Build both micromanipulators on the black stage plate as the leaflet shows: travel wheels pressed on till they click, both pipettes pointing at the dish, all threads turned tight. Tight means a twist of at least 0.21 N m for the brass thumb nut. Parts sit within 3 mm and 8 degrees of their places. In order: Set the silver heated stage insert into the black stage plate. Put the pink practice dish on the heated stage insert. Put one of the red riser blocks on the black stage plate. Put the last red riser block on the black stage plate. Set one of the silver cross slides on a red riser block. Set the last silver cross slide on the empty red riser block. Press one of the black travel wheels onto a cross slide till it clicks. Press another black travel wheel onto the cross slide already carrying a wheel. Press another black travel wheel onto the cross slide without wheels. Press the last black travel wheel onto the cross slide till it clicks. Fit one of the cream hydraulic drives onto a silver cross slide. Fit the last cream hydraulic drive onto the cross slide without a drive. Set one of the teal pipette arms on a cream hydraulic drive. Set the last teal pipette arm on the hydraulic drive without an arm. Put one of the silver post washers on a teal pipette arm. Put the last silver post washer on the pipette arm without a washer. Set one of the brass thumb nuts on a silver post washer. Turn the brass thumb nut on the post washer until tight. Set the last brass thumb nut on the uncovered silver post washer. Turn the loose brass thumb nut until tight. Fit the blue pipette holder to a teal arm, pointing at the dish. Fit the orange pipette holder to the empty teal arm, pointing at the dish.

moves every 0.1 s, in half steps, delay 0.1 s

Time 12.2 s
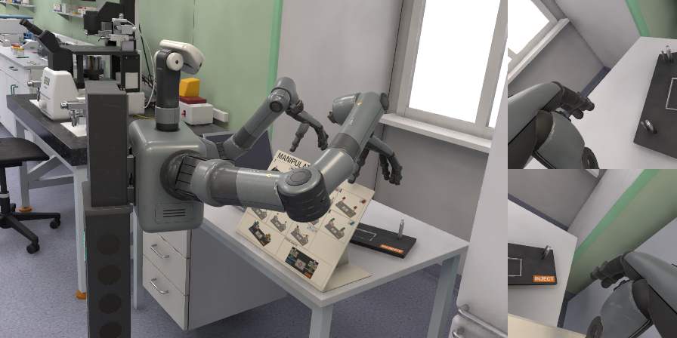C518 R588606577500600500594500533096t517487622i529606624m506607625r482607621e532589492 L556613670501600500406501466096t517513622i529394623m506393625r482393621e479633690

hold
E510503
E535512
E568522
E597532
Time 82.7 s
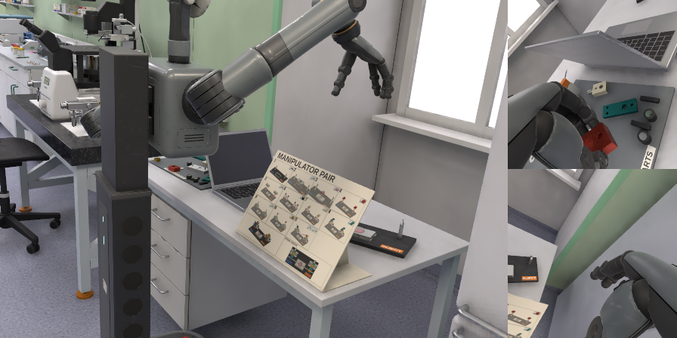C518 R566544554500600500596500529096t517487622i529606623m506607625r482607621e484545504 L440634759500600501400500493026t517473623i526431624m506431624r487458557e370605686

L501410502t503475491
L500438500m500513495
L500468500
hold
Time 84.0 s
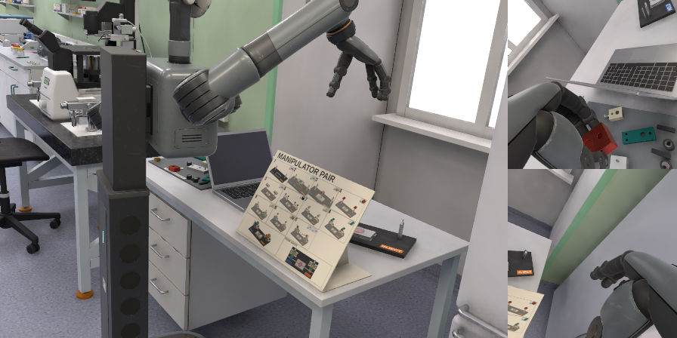C518 R560544541500600500598500519096t517487622i529606623m506607625r482607621e472545500 L455619758500600500400500503026t517474623i526431624m506431624r486457556e378602698

R499500498 B500500444
B500500438
R499500498 B500500433
B500500428
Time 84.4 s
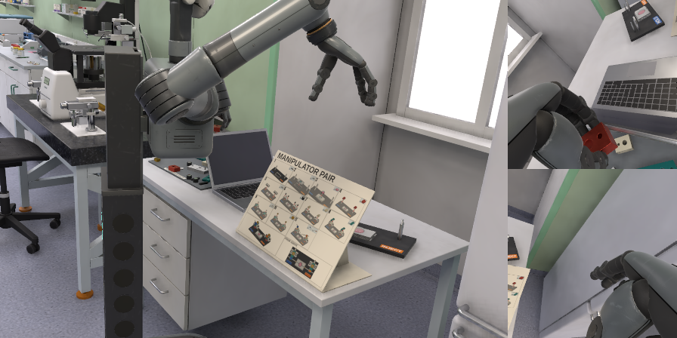C518 R544544520500600500600500501096t517487622i529606623m506607625r482607621e451545496 L482620753500600500402500522026t517474623i526431624m506431624r486457556e395602708

L500498497 B500500424
B500500421
L500500500 B500500418
B500500416
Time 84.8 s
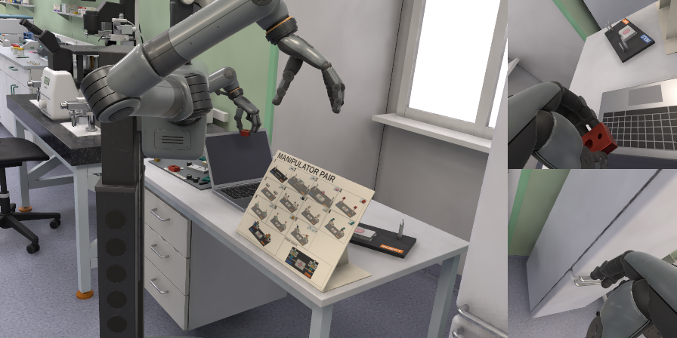C518 R524544500500600500598500481096t517487622i529606623m506607625r482607621e424545496 L509619741500600500409500541026t517474623i526431624m506431624r486457556e418602715

R498500499 B500500416
B500500417
B500500418
B500500420
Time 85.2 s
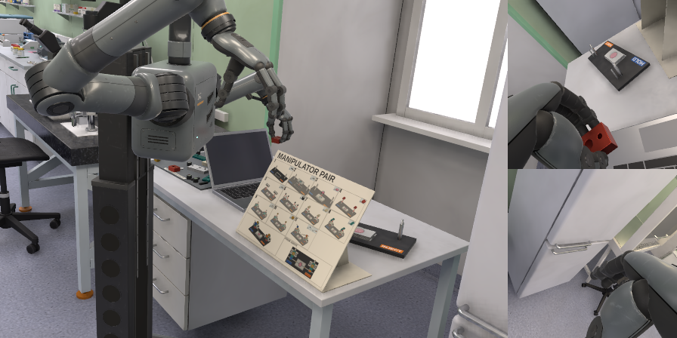C518 R493544483500600500590500457096t517487622i529606623m506607625r482607621e395545503 L539620719500600500422500562026t517474623i526431624m506431624r486457556e444602717

B500500424
B500500428
B500500433
R502500500 B500500438
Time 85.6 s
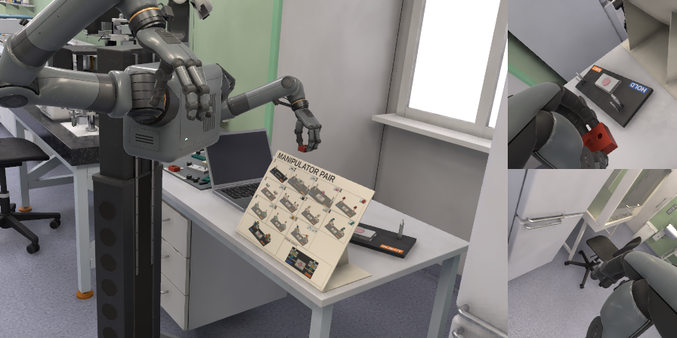C518 R463544474500600500579500438096t517487622i529606623m506607625r482607621e372545516 L560620694500600500438500578026t517474623i526431624m506431624r486457556e467602714

B500500444
B500500452
B500500460
L500500502 B500500468
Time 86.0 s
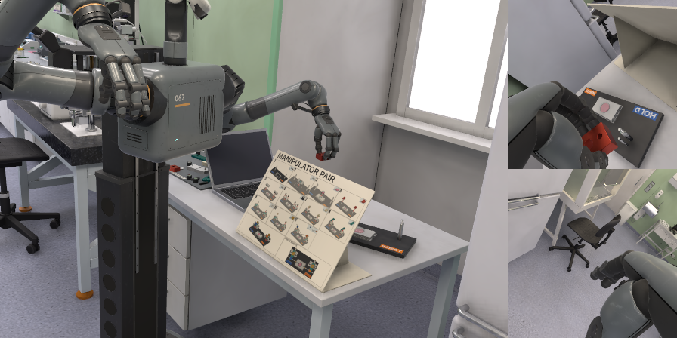C518 R438544472501600500567500425096t517487622i529606623m506607625r482607621e359545527 L573620672500600500452500588026t517474623i526431624m506431624r486457556e482602708

R502500502 B500500475
L498500502 B500500483
R502500500 L498500502500498500500 B500500492
hold
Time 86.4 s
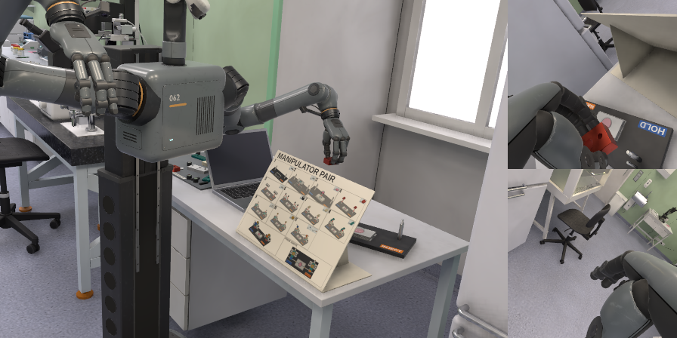C518 R431544472501600500562500422096t517487622i529606623m506607625r482607621e354545531 L576620665500600500457500590026t517474623i526431624m506431624r486457556e487602706

hold
L502498498500514500500 B500500500
L502498498500530500500
L497500508500546500500
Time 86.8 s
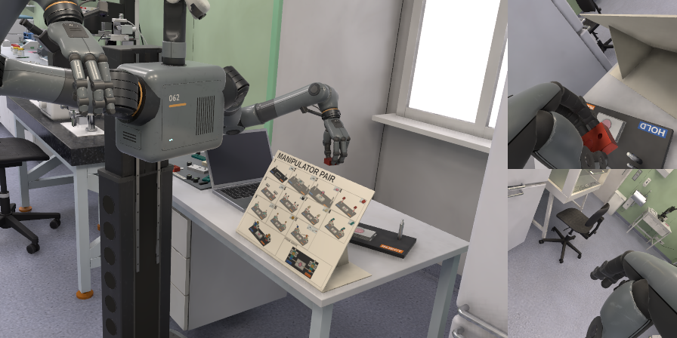C518 R431544472500600500562500422096t517487622i529606623m506607625r482607621e354545531 L576619665500600500463500593026t517474623i526431624m506431624r486457556e489601706

L492502519500558502500
L490504525498566502500e540464516
L490508525498572500500e539434528
L490510521500574500500e541424528
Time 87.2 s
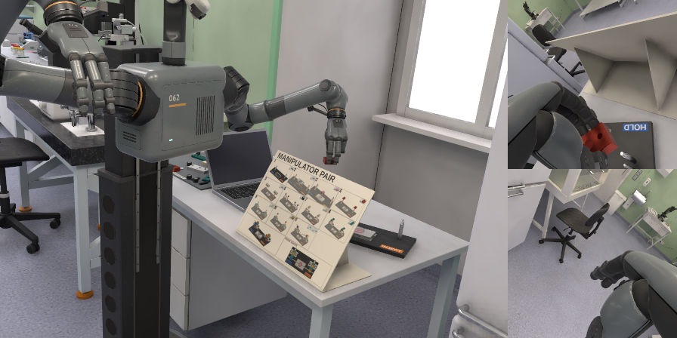C518 R431544472500600500562500422096t517487622i529606623m506607625r482607621e354545531 L574620668500600500507500600026t517474623i526431624m506431624r486457556e497593710

L492510519500572500500e544422522
L494512517500572500500e548420516
L495516514500572500500e549436505
L497518512500574500500e550442497
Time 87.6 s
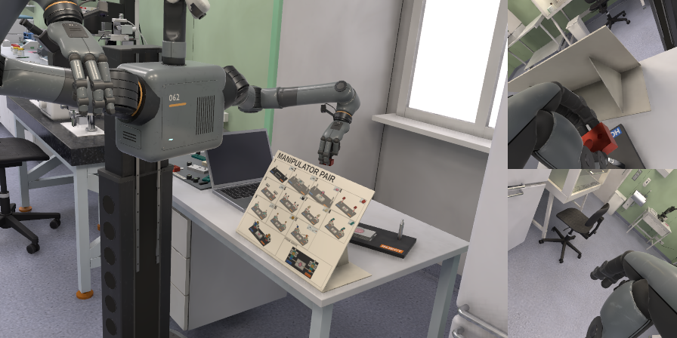C518 R431544472500600500562500422096t517487622i529606623m506607625r482607621e354545531 L572623672500600500559500581026t517474623i526431624m506431624r486457556e507578713

L499518510500574500500e550434493
L499518508500572500500e551438487
L500520504500572500500e545458484
L504522500500574500500e548450477
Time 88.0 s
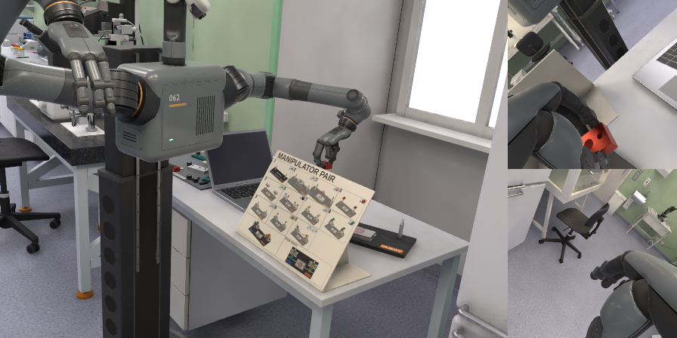C518 R431544472500600500562500422096t517487622i529606623m506607625r482607621e354545531 L572628674500600500595500531026t517474623i526431624m506431624r486457556e517566711

L506522497500574500500e542452478
L506522495500572500500e534462479
L507524491500572500500
L511528487500572500500
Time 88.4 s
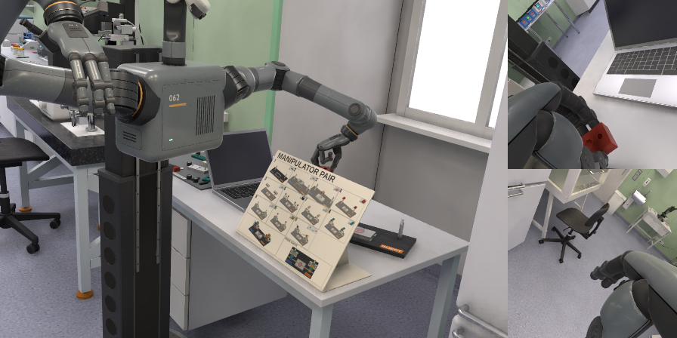C518 R431544472500600500562500422096t517487622i529606623m506607625r482607621e354545531 L573633674500600500599500484026t517474623i526431624m506431624r486457556e526557705

L512532481498566500500
L513534471498540500500e535482471
L517536464500514498500
L521536464
